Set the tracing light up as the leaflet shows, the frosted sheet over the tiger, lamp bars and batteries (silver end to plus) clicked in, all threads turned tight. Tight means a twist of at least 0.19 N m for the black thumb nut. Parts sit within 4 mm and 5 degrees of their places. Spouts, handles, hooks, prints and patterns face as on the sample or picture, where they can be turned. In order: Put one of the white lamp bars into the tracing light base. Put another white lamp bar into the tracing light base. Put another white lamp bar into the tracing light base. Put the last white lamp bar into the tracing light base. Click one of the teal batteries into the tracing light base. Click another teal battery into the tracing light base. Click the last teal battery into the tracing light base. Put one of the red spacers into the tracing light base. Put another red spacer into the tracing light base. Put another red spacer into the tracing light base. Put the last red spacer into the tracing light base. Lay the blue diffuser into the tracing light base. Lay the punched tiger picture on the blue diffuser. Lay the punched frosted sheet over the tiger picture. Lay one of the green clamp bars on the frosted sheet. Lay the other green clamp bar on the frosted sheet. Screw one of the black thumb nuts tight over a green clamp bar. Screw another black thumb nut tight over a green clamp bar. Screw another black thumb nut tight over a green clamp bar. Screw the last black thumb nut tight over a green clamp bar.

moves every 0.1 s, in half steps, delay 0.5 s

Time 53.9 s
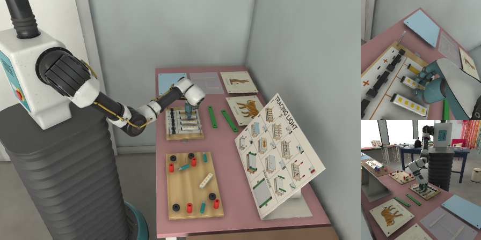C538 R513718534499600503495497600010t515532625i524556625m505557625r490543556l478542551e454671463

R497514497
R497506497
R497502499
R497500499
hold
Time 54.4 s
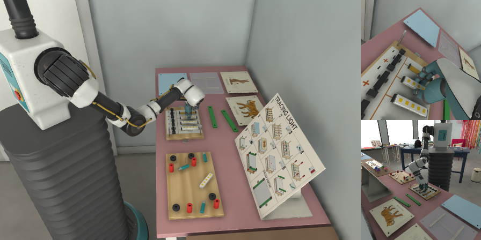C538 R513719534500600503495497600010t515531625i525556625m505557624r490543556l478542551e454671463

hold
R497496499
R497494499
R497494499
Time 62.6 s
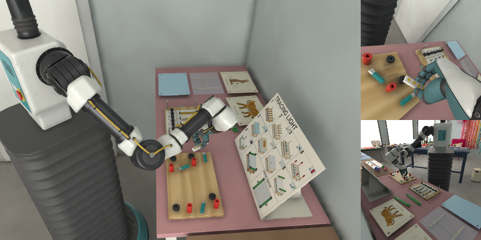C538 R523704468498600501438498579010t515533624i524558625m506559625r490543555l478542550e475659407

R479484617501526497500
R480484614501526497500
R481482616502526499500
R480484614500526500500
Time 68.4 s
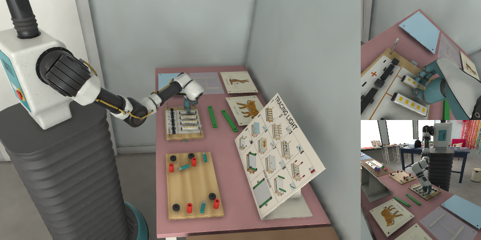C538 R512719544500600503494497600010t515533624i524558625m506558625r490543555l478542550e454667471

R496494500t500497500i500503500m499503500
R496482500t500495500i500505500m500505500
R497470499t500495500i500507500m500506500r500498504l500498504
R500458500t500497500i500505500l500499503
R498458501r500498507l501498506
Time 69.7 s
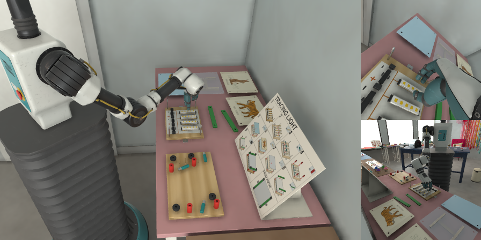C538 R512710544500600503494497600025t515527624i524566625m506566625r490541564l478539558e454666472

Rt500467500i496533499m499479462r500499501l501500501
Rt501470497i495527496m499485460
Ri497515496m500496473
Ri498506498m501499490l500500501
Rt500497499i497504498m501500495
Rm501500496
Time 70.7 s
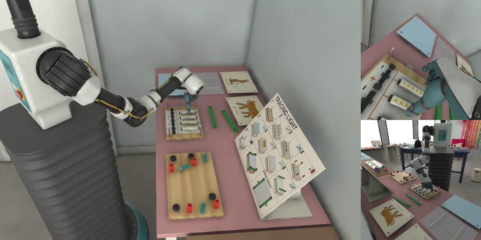C538 R512710544500600503494497600069t515489623i518602625m505544578r490540566l479539559e454666472

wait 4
R497486488500496500500t500512501i500488502
R500476474500494500500t500516500i500481497
R502478447500488500500t500515497i500483495
R504488425498482501500t500512492i500486485
R505494403498474501500t501513484i501489486
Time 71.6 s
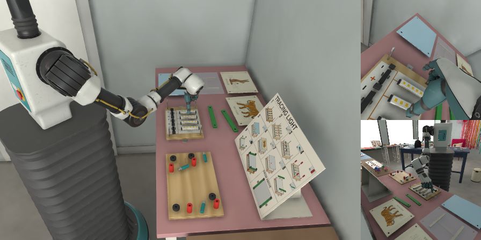C538 R512711544500600503494497600071t515488623i515605623m506544574r490540566l479539560e454666472

R507496391500472500500t501511486i501490490
R508498384500470500500t500511490i501490496
R508498382498470501500t501510496i501494499
R508496384498470501500t501507499i501495500
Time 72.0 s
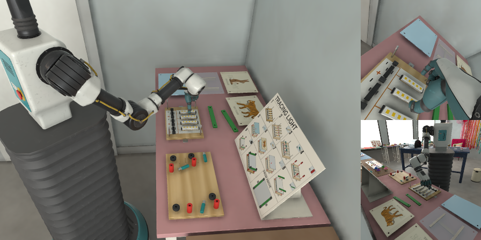C538 R513708535499600502486498599043t515506621i515584618m506544574r490540566l479539560e455669465

R508496382498470501500t501506500
R507496380498470501500t499499500i500496499l500500499
R506496383500470500500t499499500i500497500l500499500
R508496382500470500500t500501500
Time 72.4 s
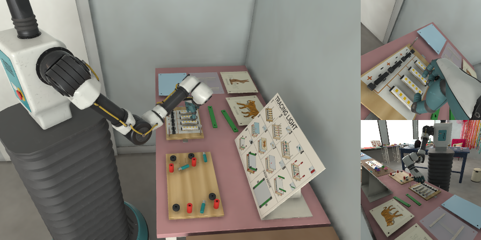C538 R514707513499600502467498594022t516520607i517571608m506544574r490540566l479539560e461673447

R508496382498470501500t501503500l500500501
R508496382498470501500t500502499i500498499
R507496385498472501500t500507498i501492497m500500498r500500498l501501498
R508498382500472500500t500502500i500499500m500500501r500500501l501500500
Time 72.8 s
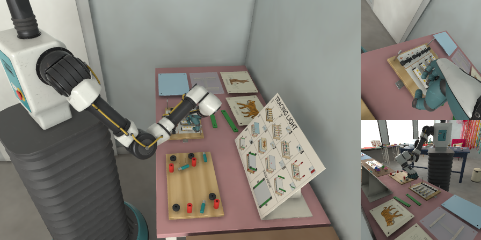C538 R516707493499600501451499587016t517524607i517568607m506544574r490540566l479539559e466672432

R508498382500470500500t501504499i501496499m500500499r500500499l500500499
R508496382500470500500t500498501i499504501m500500501r500500501l500500501
R508496382498470501500m500500501
R508496384498470501500t500498501
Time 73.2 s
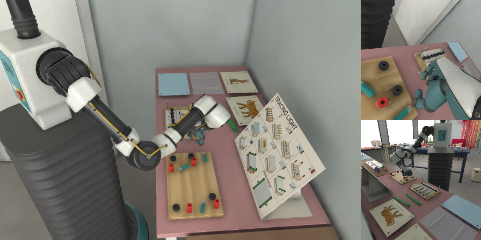C538 R518707467499600500432499574012t517527606i518564607m506543573r490540565l479539560e472662407

R507496385498470501500
R507496385500470500500
R506496383499470498500
R507498385499470498500
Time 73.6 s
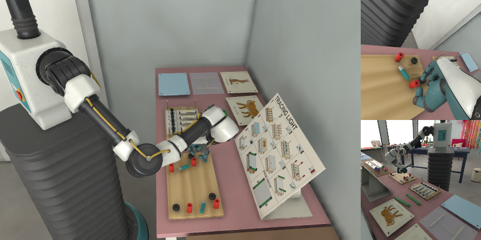C538 R519707447499600501421499561009t517529606i518564607m506543573r490540565l479539559e474654395

R507502391497472499500
R506516409498476501500
R502530432498482501500
R499542461
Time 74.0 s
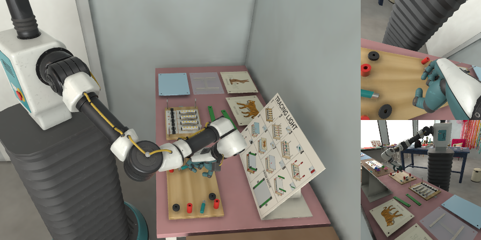C538 R521707421500600500409499541012t517528606i517566607m506543574r490540566l479539560e476640383

R498540484
R497526499499498498500
hold
R499498503
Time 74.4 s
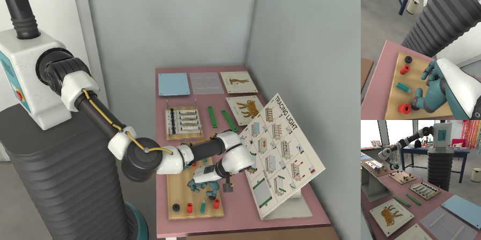C538 R523709403500600500404500527012t517528606i517566607m506543574r490540566l479539560e476636380

hold
hold
R497510503501502502500
R497524503501504502500
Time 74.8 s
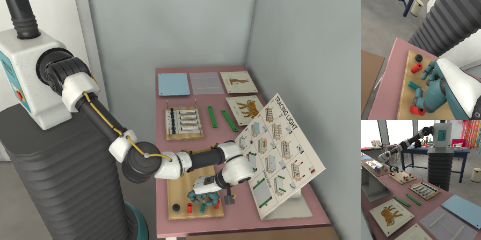C538 R523716400500600500403500524012t517528606i517566607m506543574r490540566l479539560e474643383

R497532503
R496528502
R496520502
R496510502
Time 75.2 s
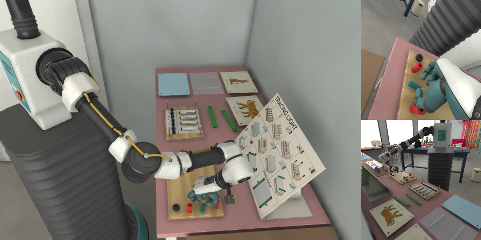C538 R523717400500600500403500524012t517528606i517566607m506543574r490540566l479539560e474644384

hold
R497498503
hold
Ri500500501
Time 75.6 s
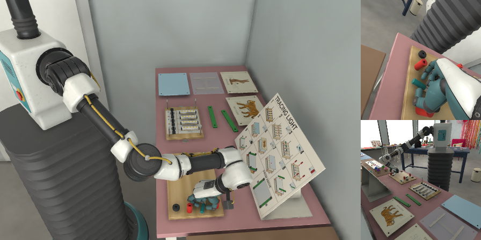C538 R523723400499600500403499525012t517528606i517566607m506543574r490540566l479539560e474648388

hold
Rt500505500i501496501
hold
R498498501i500495500
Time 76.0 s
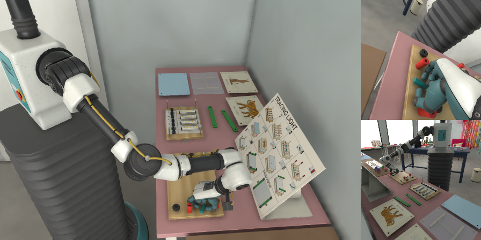C538 R523724400499600500403499525012t518528606i517566607m506543574r490540566l479539560e474649389

Ri500495500
Rt500501500i500495500
Rt500498500i501495500
Rt500496500
Rt500499500i500499500
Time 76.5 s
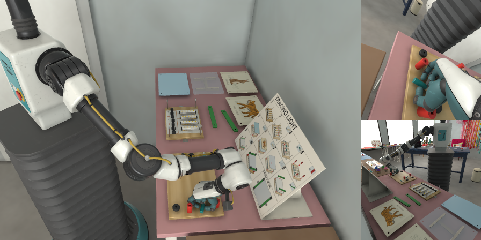C538 R523724400499600500403499525006t518532606i518563608m506543574r490540566l479539560e474650390

Rt500503499i500499499m500500499r500500499l500500499
Rt500507498i500496498m500500497r500500497l500500497
Rl501500497
Ri501495498m500500497r500500497
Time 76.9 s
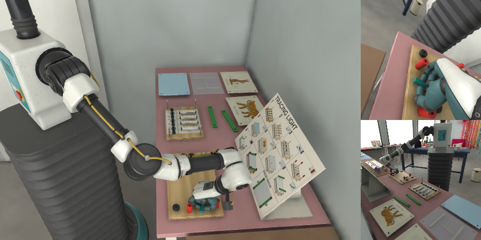C538 R523724400499600500403499525004t518532606i518559608m506543574r490540566l479539560e474650390

Rm500500497r500500497l501501498
Rt501504498m500500497l500500498
Rm500500497r500500497l500500498
R498496501i501495498m500500497r500500497l500500498
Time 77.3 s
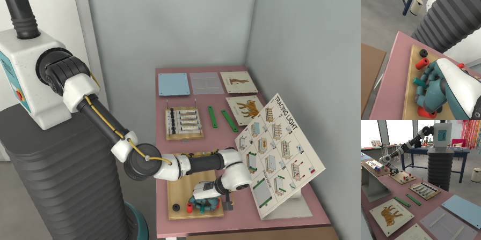C538 R523724400499600500403499525003t518533606i518559607m506543573r490540564l479539558e474650390

R498486501
R498472501m500500497r500501498l500501498
R498456501
R496448502
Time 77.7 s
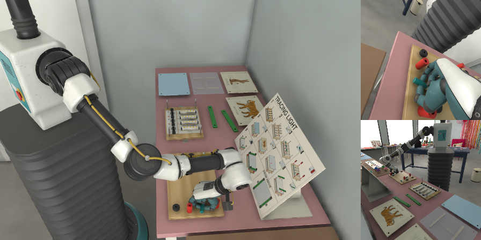C538 R523724400499600500403499525002t518534606i519558607m506543569r490540560l479540555e474650390

R496442502t500504498m500501498r499501499l500501498
R496444502
R498460501
Rm500501499r500501499
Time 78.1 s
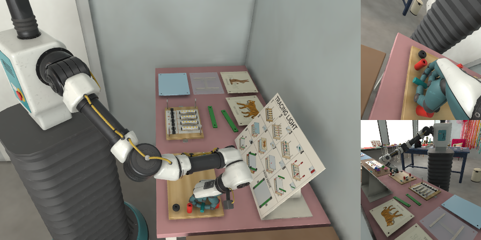C538 R523720400499600500403500525002t518534606i519558607m506544565r491541558l479541553e474646386

hold
hold
R497496503
B500500501
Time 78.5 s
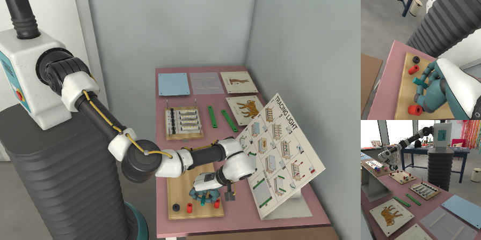C538 R523710400500600500403500525002t518534606i519558607m506544563r490541557l478541551e475637380

B501503509
B503507525
B505512543
R499494507498500501500 B506516558
B506519566
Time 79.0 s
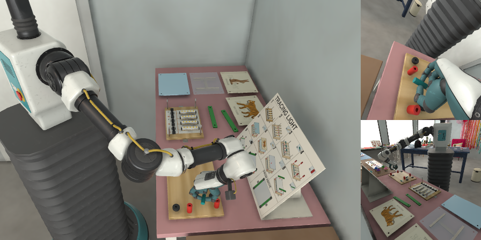C538 R523710400499600500403499525003t518534606i519558607m506545563r490542556l478541551e475637380

B507520569
B507519566
B506516556
B504512543
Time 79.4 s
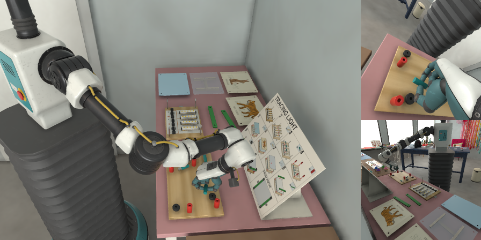C538 R527710419499600500401499515003t518534606i519558607m506545563r490542556l478541551e482637394

B502507525
hold
hold
hold
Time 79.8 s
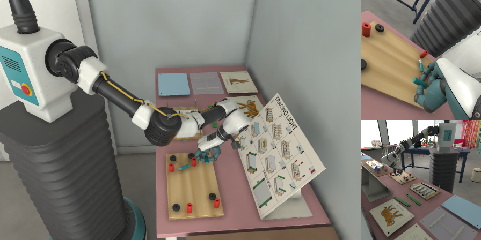C538 R529710454499600499400499496003t518534606i519558607m506545563r490542556l478541551e489638421

hold
hold
R488492522500514500500
R483492542500530500500
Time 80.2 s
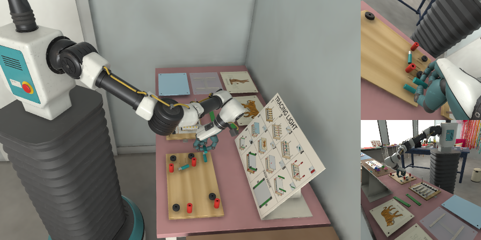C538 R528710461499600499400499492003t518534606i519558607m506545563r490542556l478541551e490638428

R479492554500540500500
R480494556500542500500
R480496556500542500500
R478496557502542499500
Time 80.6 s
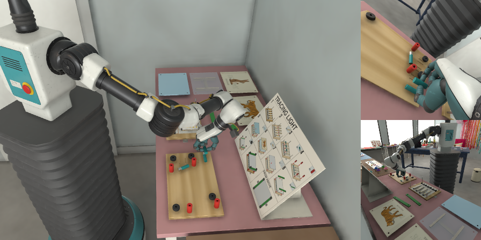C538 R528710462499600499400499494003t518534606i519558607m506545563r490542556l478541551e490638427

R477496555502542499500
R478496552500542500500
R478496552500544500500
R478496552502544499500
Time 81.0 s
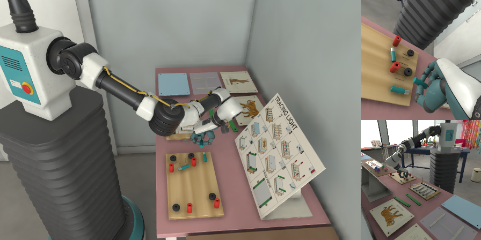C538 R524710473499600499402499522003t518534606i519558607m506545563r490542556l478541551e490637427

R478496550502542499500
R479496550502542499500
R480496547500542500500
R480496547500542500500
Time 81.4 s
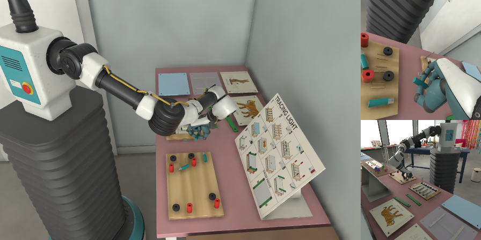C538 R520710484499600499413499549003t518534606i519558607m506545563r490542556l478541551e490634424

R480496545500542500500
R481496543502544499500
R481496538501544497500
R480498536499542498500
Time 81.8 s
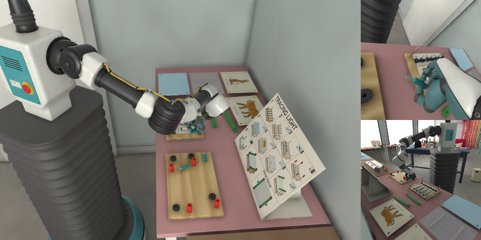C538 R517710493499600500430499571003t518534606i519558607m506545563r490542556l478541551e490630422

R480498534500542500500
R480498534500544500500
R481496532500544500500
R480496530500542500500
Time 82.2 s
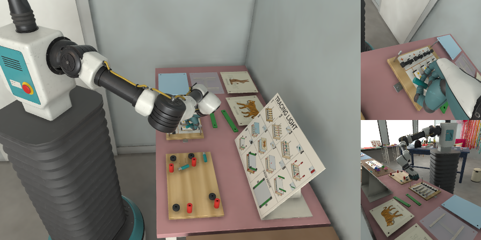C538 R513709501499600500454499589003t518534606i519558607m506545563r490542556l478541551e491626420

R482496525502542499500
R481498523502544499500
R482498520500544500500
R482496520500544500500
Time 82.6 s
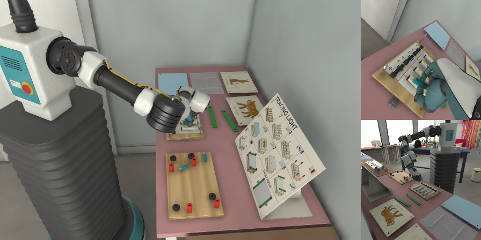C538 R510710508499600500481500598003t518534606i519558607m506545563r490542556l478541551e489628417

R483496518499544498500
R485498515499542498500
R486498512499542498500
R485498511500542500500
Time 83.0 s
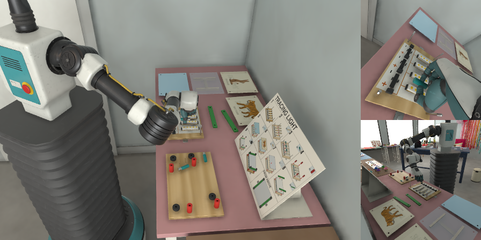C538 R507709512499600501509500600003t518534606i519558607m506545563r490542556l478541551e482639414

R483498507500542500500
R484498504500542500500
R484498504499542498500
R484496504497542499500
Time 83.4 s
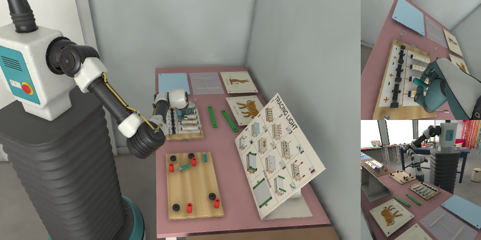C538 R504709515500600500537500593003t518534606i519558607m506545563r490542556l478541551e471655416

R485498500498542501500
R487498499500542500500
R486498497500542500500
R485498495497542499500
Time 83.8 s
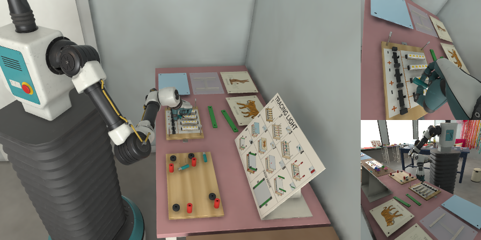C538 R501709515500600501562499578003t518534606i519558607m506545563r490542556l478541551e458668421

R484498493497544499500
R484498493497542499500
R485498495500542500500
R486502493500542500500
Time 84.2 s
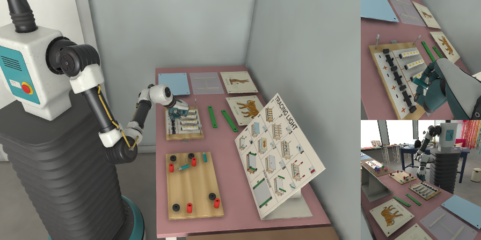C538 R499709515500600501582500557003t518534606i519558607m506545563r490542556l478541551e445677429

R488518492500540500500
R488532492498536501500
R491542495498526501500
R495542498499514498500
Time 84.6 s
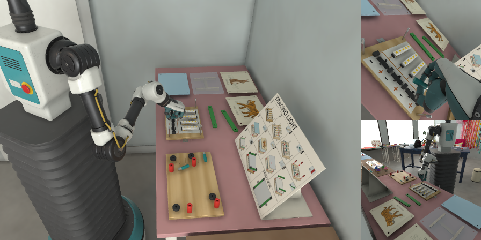C538 R496709513500600500595500531003t518534606i519558607m506545563r490542556l478541551e434683439

R497528499
hold
R498500501500500500500
R499498503
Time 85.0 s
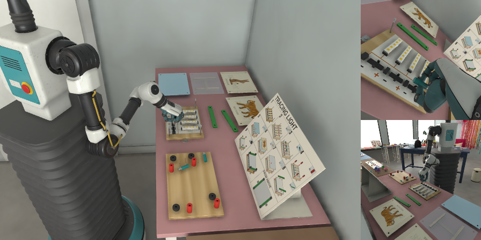C538 R494715512499600500600501507003t518534606i519558607m506545563r490542556l478541551e426685445

hold
R500498500498500501500
R501500497496504500500
R501504497496504500500
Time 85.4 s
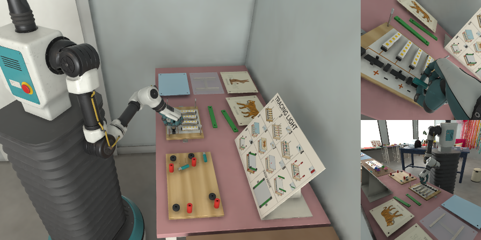C538 R494719511500600500600500505003t518534606i519558607m506545563r490542556l478541551e425685445

R499512498
R500514500
R498512501
R498506501
hold
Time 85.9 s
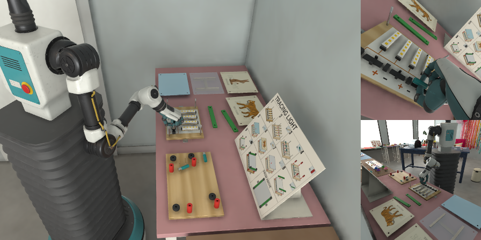C538 R494719511500600499600500504003t518534606i519558607m506545563r490542556l478541551e425685445

R498504501
hold
hold
R498500501498500501500t500502500i500497499
